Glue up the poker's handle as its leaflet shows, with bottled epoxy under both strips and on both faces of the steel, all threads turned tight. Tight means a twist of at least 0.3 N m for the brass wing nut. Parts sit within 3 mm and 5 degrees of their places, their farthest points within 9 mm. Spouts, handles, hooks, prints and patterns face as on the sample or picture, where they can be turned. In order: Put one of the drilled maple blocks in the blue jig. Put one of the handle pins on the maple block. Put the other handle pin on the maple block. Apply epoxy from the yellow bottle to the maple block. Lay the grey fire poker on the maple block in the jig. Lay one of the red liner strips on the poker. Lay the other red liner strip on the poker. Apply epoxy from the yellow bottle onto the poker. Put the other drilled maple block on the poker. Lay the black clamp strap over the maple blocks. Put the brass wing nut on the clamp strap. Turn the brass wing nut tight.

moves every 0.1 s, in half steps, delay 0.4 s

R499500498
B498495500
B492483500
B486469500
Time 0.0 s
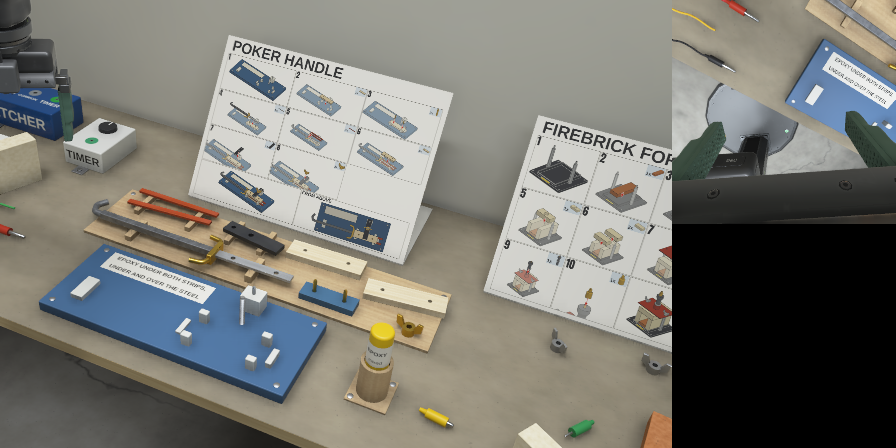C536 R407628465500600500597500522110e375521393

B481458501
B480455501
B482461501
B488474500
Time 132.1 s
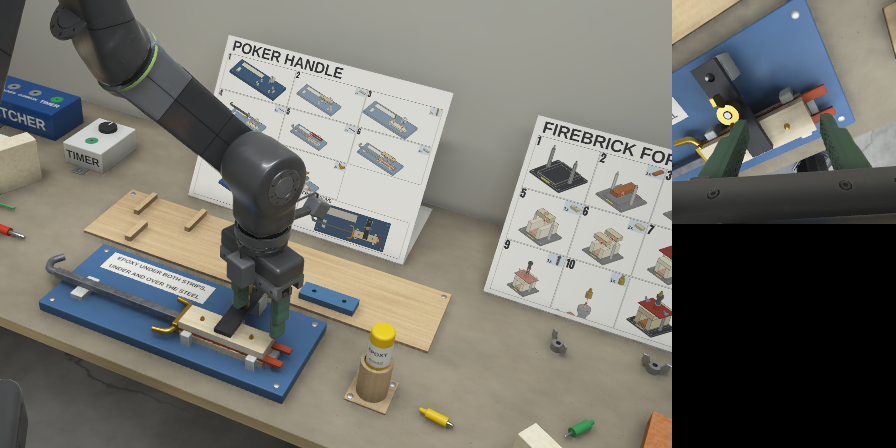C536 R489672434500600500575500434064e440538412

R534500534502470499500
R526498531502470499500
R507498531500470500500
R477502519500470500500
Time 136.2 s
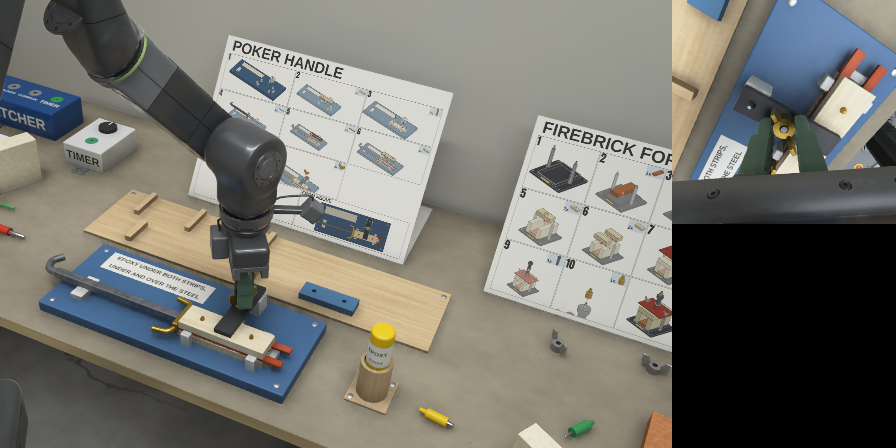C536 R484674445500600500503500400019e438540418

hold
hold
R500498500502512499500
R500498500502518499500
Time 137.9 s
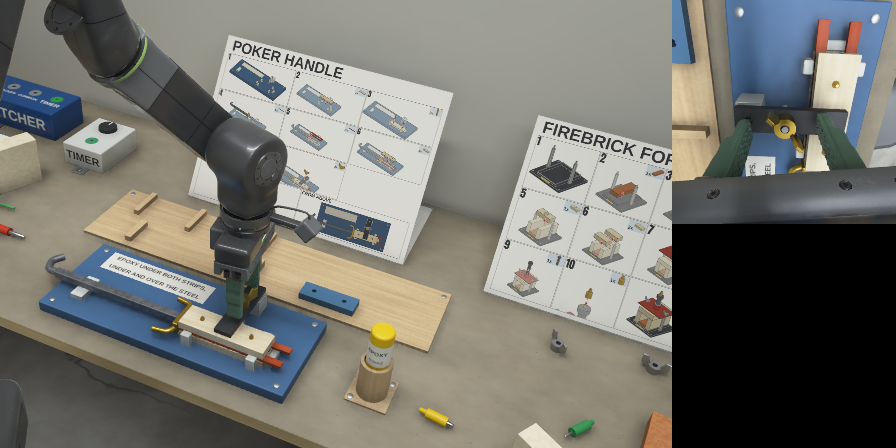C536 R484675445499600500475500403059e438540418

R497468499
R497448499
R497432499
R499424498
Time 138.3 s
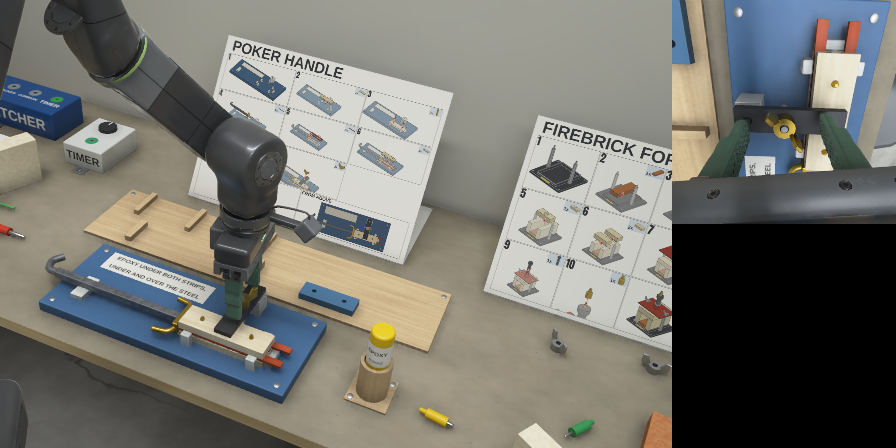C536 R484673445499600500475500403064e437540417

R499424498
R500428500
R498432501
R497448499
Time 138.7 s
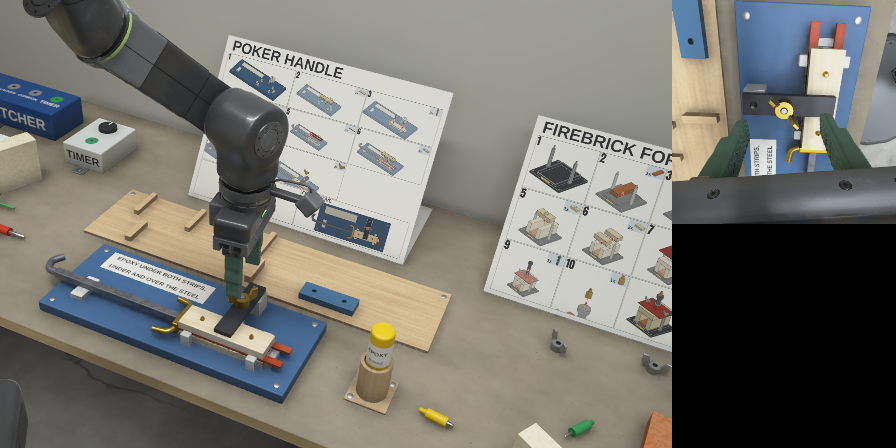C536 R484660445500600500475500403064e431534410

R497464499
R499482498
hold
hold
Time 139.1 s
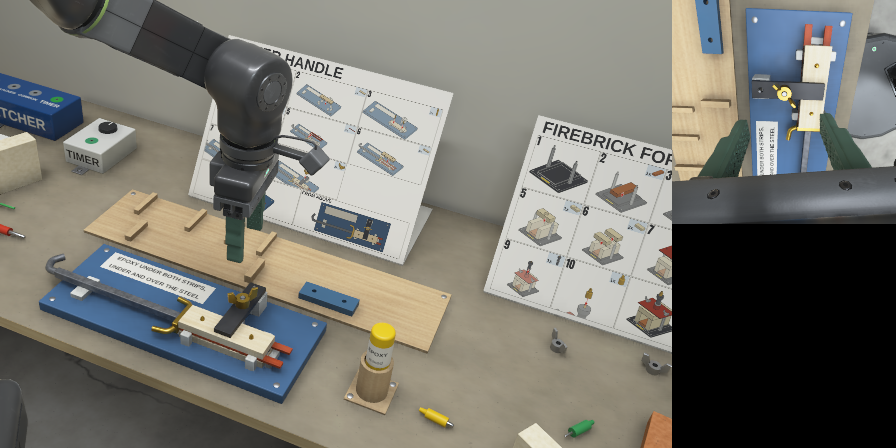C536 R484647445500600500475500403064e425529404

hold
hold
hold
hold
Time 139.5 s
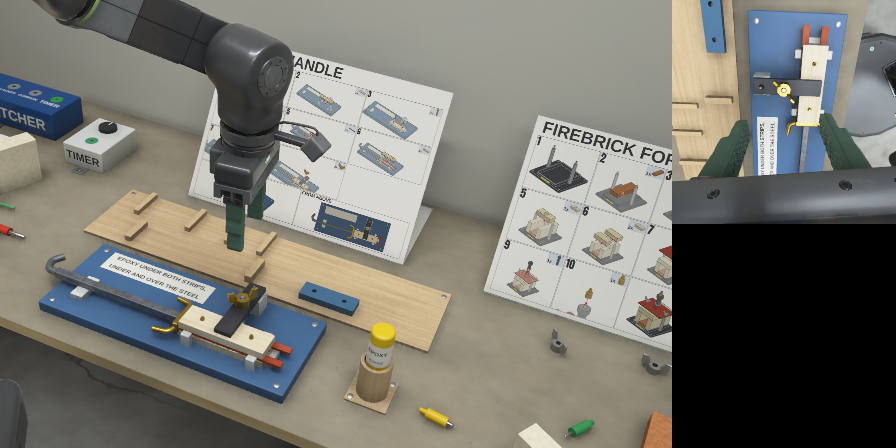C536 R484644445499600500475500403064e425529403

hold
hold
hold
hold
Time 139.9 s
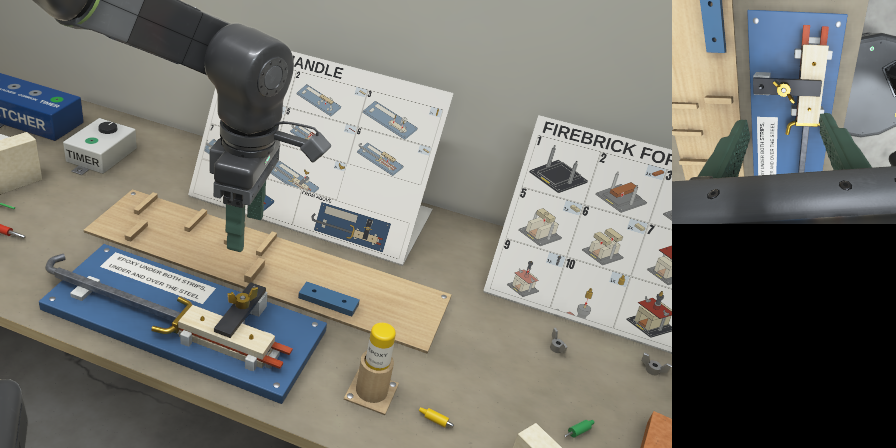C536 R484644445499600500475500403064e425529403

hold
hold
hold
hold
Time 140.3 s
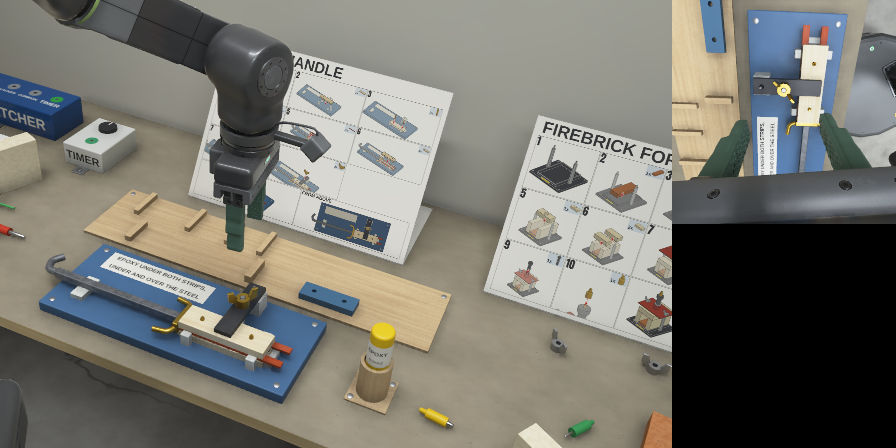C536 R484644445499600500475500403064e425529403

done
